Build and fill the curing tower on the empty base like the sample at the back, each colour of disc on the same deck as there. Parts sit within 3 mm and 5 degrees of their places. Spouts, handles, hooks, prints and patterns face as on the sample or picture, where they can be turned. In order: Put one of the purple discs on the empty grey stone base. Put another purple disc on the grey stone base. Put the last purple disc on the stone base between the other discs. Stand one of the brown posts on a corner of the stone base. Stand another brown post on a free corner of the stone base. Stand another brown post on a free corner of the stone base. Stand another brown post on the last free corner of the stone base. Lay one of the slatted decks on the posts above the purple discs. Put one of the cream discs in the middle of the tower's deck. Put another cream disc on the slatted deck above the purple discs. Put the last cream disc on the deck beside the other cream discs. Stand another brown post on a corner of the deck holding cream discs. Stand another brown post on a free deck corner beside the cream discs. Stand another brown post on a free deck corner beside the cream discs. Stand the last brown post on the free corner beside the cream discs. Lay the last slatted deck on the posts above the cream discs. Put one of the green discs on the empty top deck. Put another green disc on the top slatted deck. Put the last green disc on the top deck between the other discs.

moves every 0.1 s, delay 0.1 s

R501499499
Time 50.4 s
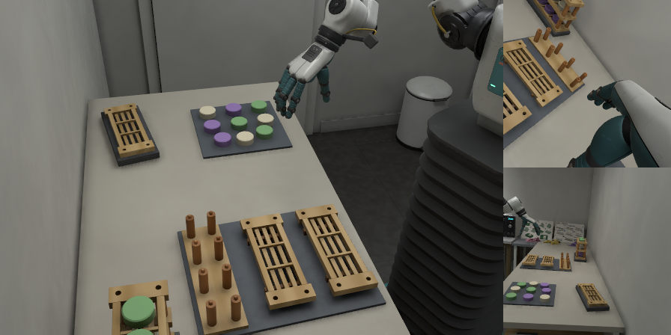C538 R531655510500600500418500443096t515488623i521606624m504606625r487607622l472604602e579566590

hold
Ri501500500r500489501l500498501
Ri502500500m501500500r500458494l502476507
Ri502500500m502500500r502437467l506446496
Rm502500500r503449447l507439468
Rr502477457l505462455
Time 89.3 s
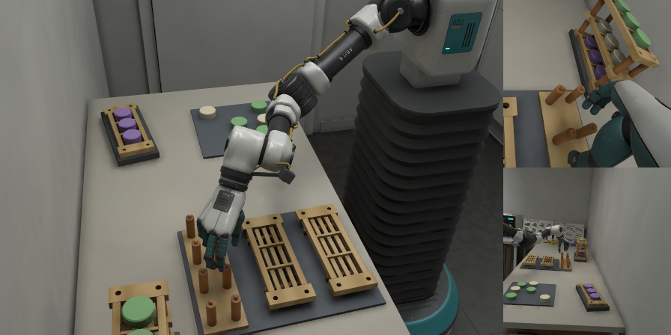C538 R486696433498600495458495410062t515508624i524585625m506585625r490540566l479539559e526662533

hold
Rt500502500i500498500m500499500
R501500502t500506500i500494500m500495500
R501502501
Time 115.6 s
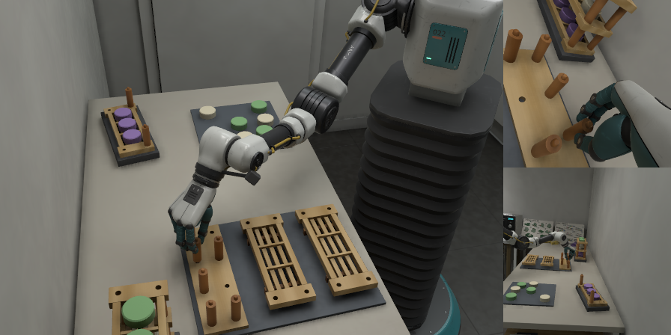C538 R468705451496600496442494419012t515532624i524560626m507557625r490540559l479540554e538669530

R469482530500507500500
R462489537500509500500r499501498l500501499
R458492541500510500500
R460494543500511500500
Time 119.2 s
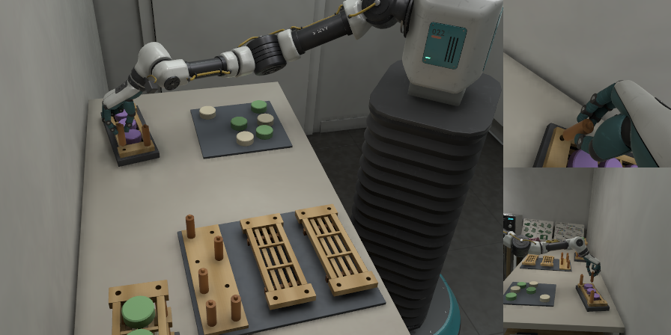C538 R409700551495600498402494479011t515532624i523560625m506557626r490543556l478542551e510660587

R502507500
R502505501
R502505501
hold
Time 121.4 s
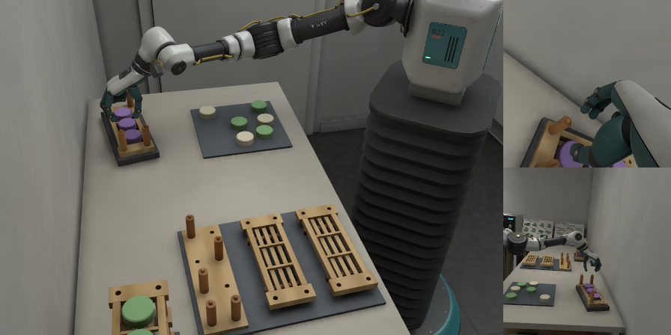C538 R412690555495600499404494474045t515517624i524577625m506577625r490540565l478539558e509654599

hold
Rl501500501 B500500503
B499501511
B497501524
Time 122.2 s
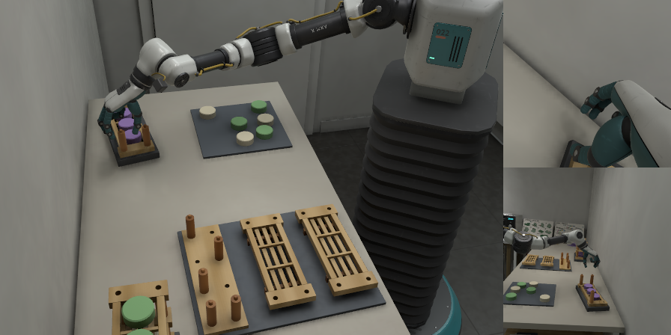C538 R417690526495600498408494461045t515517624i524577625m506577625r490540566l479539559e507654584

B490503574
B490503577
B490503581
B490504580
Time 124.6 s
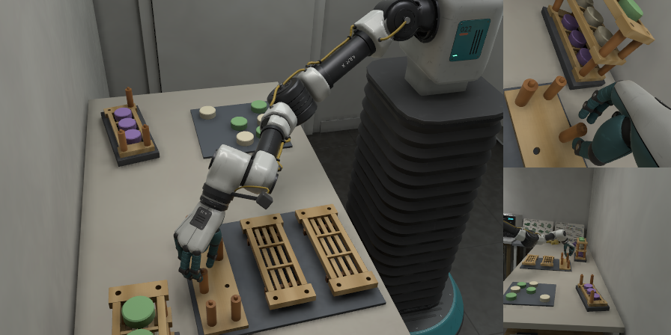C538 R474706430497600496442495418025t515526625i524566625m506566625r490540566l479539559e525662525

R502509502t500505500i500495500m500495500
Rt500505500i500495500m500495500
Rt500505500i500495500m500495500
Rt499500500i500494500m500495500
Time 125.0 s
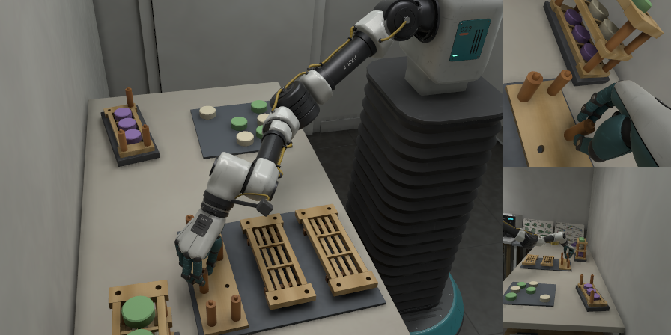C538 R474709430497600496442495418015t515531625i524560626m507561626r490540566l479539559e526663525

Rt500504499i500498499m500499499
Rt501512497i499496498m499497498r500500498l500500498
Rt502519494i499495497m499495497r500500497
Rt502518494i498493497m499493497l501500497
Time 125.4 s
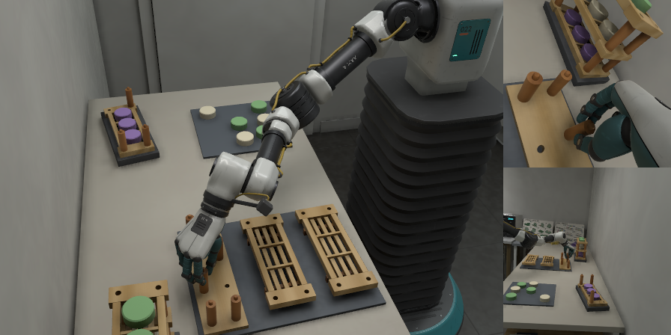C538 R474709430497600496442495418012t515532624i524559625m506560625r490540565l479539558e526663525

Rt501517494i498491497m500491496r500500497
R501495501r500500497l501501497
R501490501r500500497
R499482502r500500497l500500498
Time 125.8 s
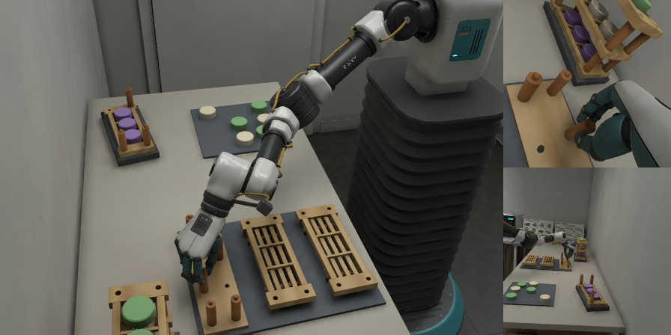C538 R474708430497600496442495418012t515533624i523559625m506560625r490540561l479540555e526663525

R495475505500502500500r500500497l500500498
R488468509500504500500
R480463513501507500500
R474461516501509500500r499501498l500501499
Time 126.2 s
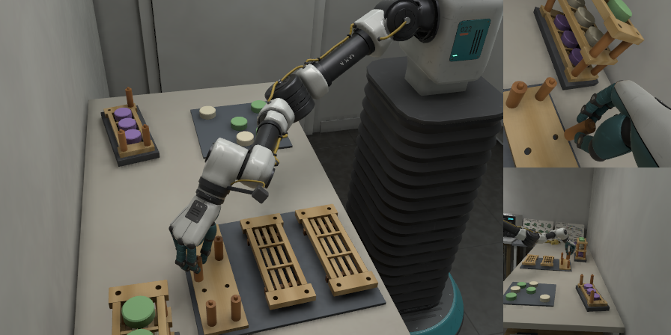C538 R469697432496600496439495421012t515533624i524559625m506560625r491540558l479540553e522657527

R473461517502509500500
R476466515501508500500
R483474511501506500500r500501499l500501499
R490483508501504501500
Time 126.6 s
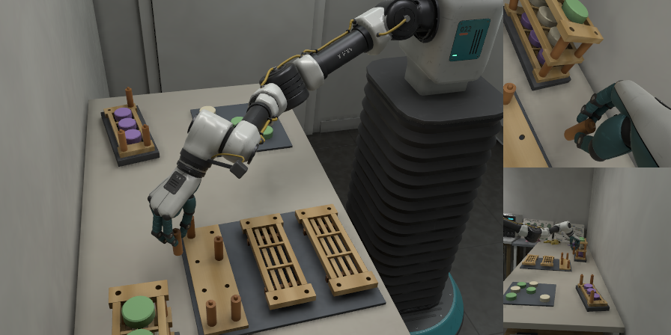C538 R459685438497600498430496428012t515533624i524559625m506560625r490541557l478541552e519650526

hold
Rr500502499
hold
hold
B499499498
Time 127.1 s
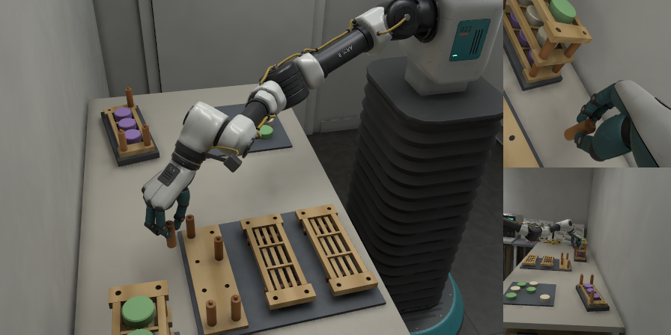C538 R458683438496600499429496429012t515533624i524559625m506560625r490543556l478542551e519649525

B494497492
B487494484
B481491475
B475488466
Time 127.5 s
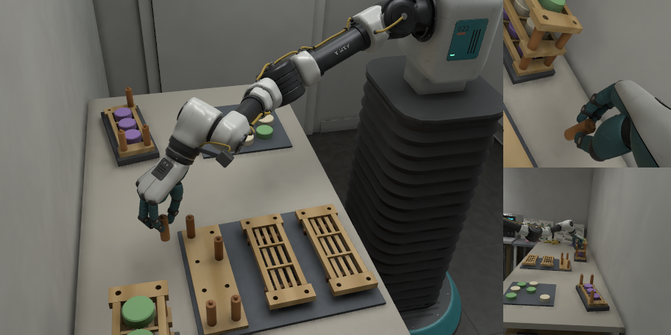C538 R450684449495600499427496432012t515533624i524559625m506560625r490543556l478542551e514649534

R500497505 B468486458
B464484453
R503497503499500500500 B460483448
B458482445
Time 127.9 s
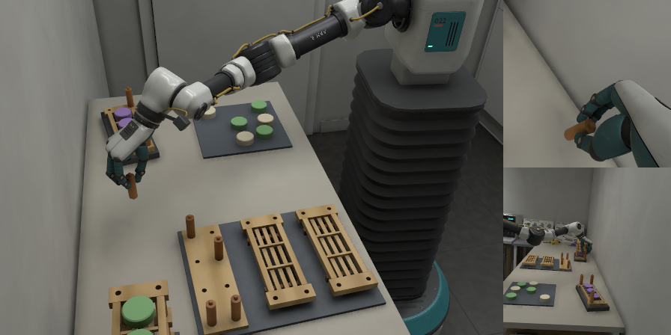C538 R425683488496600500418496443012t515533624i524559625m506560625r490543556l478542551e501649563

B457481444
B457481443
R503498501 B457482443
B459483446
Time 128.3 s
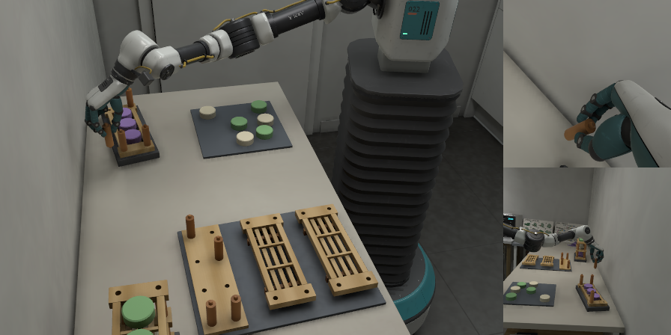C538 R402684540496600500410496457012t515533624i524559625m506560625r490543556l478542551e490649602

B462483450
B466485455
B471487462
B477489469
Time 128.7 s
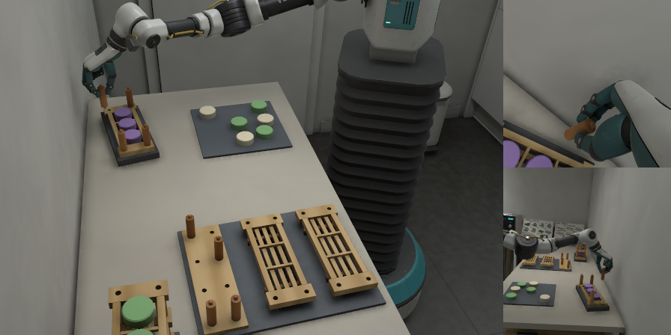C538 R391683584496600500405496469012t515533624i524559625m506560625r490543556l478542551e486649634

B483492477
B490496486
hold
hold
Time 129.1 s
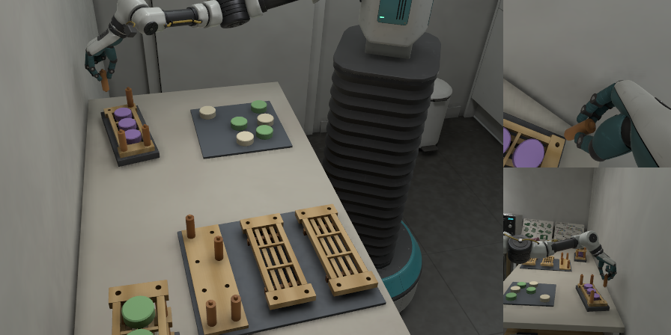C538 R389683600496600500404496474012t515533624i523559625m506560625r490543556l478542551e485649645

hold
hold
hold
hold
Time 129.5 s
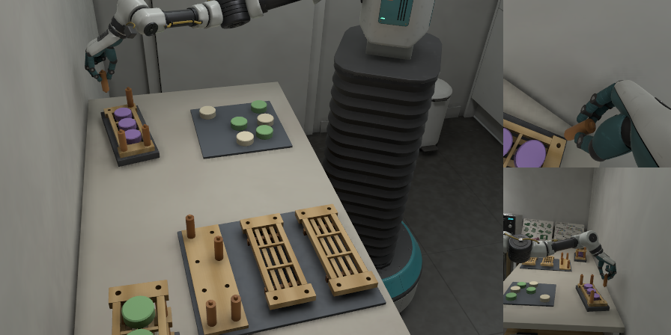C538 R389683599496600501404496474012t515533624i524559625m506560625r490543556l478542551e485649644

hold
hold
R502505503500501500500
R501513506500502501500
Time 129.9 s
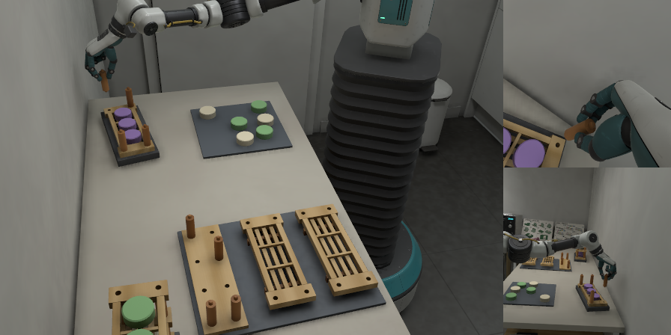C538 R389684599496600501403496474012t515533624i523559625m506560625r490543556l478542551e485649644

R500525510500503501500
R500531512500503502500
R500530509
R501522505500502501500
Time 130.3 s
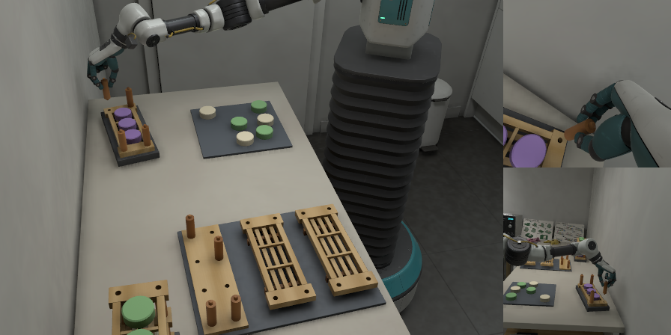C538 R388695603494600501403494478012t515533624i523559625m506560625r490543556l478542551e487653647

R502510502
hold
R503498501
hold
hold
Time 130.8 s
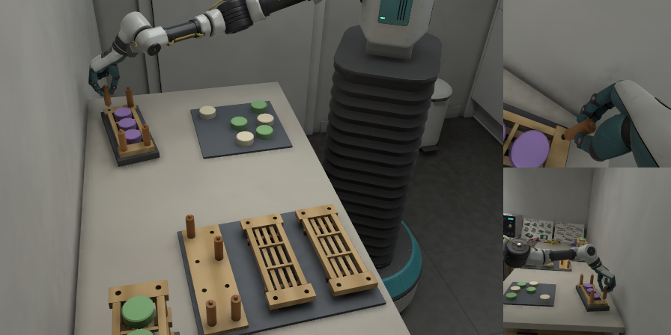C538 R388698603494600501402494479012t515533624i523559625m506560625r490543556l478542551e487654646

R502503501
R502508501
R503510500
R503507500
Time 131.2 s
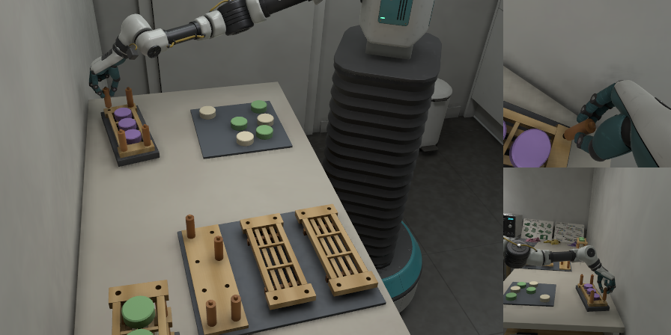C538 R387701603494600501402494479012t515533624i523559625m506560625r490543556l478542551e488656645

R503506500
R502504501
R502502501
hold
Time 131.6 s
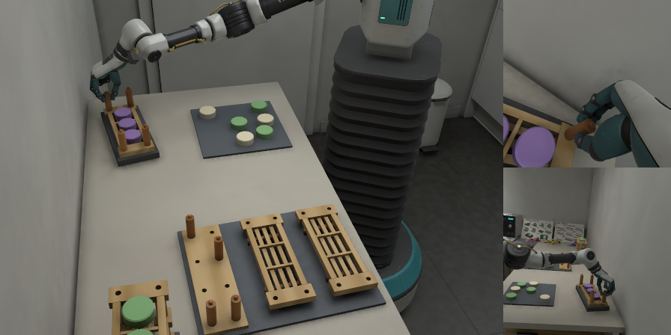C538 R387704603494600501402494479012t515533624i523559625m506560625r490543556l478542551e488657644

hold
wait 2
R503498501t500508498i499495499m500495498
R503497501t499500500i500499500m500499500
Rt500498500i500502500m500502500
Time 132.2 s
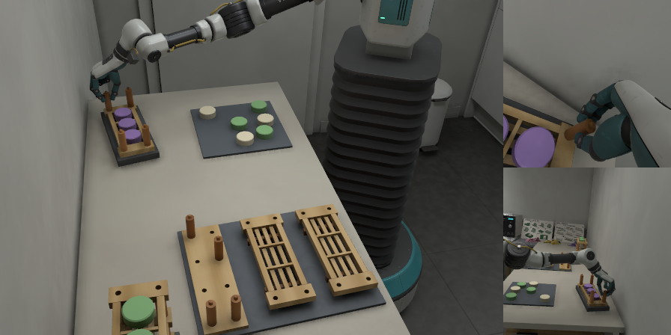C538 R387704603494600501403494479013t515532624i524559626m506560625r490543556l478542551e488657644

R502496500t500496500i500504500m500504500
R503489500t500490500i500512500m500511500r500499502l500499501
R503481500t500478500i500523500m500523500r500497503l501497503
R506475497t500479500i500523500m500522500r500499505l500498505
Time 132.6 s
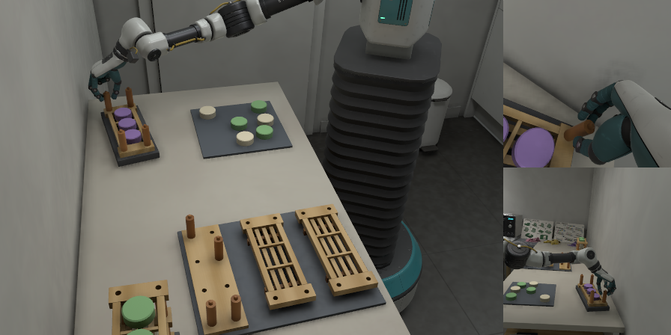C538 R387701603494600501402494479037t515521625i524572626m506573626r490542558l478540552e488656645

R510475491499501500500r500499503
R520481479499503499500r500500502l500500502
R528488467500504499500i500501500m500501500r500501503l501500502
R535495458500505499500r500501504
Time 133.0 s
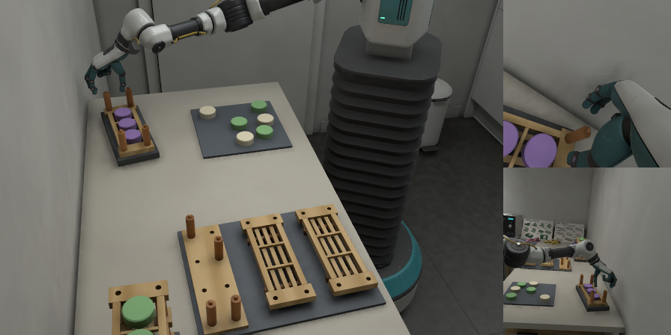C538 R393694596495600500402495482066t515507624i524587626m506587625r490541562l478539556e488655646

R537497454500506499500
R538497453500506499500r500500502l500500502
R538497452500506498500r500499501
R537497453500506498500l500500502
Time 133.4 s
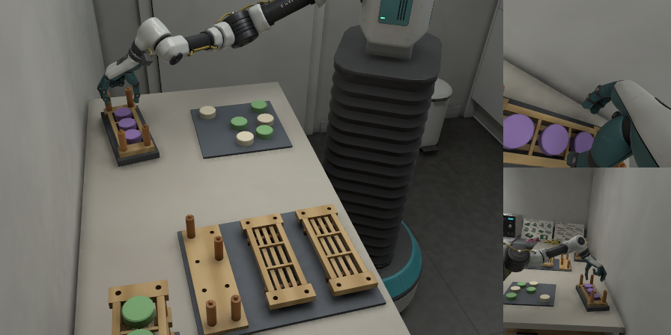C538 R407693578496600501401496490066t515506624i524587626m506587625r490542565l479539559e492665634

R538497453499506498500r500499501
R538497453500506499500r500499501
R538497454500506499500
R538497454500506499500
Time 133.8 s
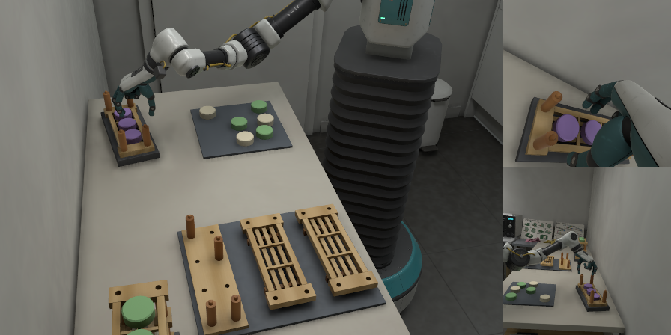C538 R422693559498600501400498498066t515506624i524587626m506587625r490540566l479539560e501671615

R537498454500506499500
R535502456500506499500
R533506460500506499500
R524512472500504499500
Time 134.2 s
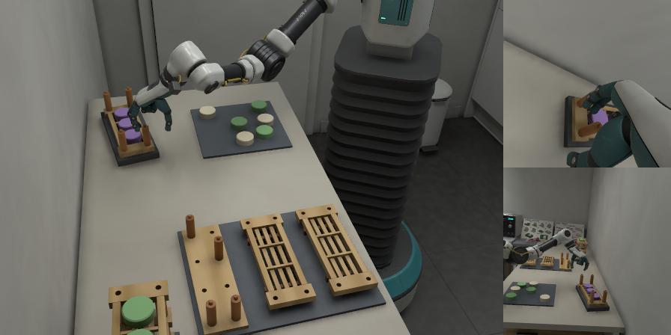C538 R435694542499600501400499506066t515506624i524587626m506587625r490540566l479539560e512671598

R514514484
R506511495499501500500
hold
hold
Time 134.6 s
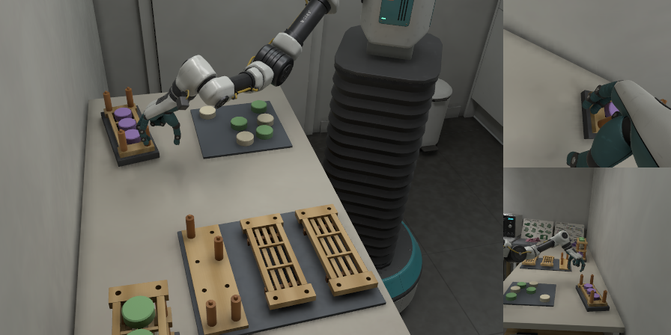C538 R439699538500600500400500509066t515506624i524587626m506587625r490540566l479539560e515671595

hold
hold
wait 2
R500498501
hold
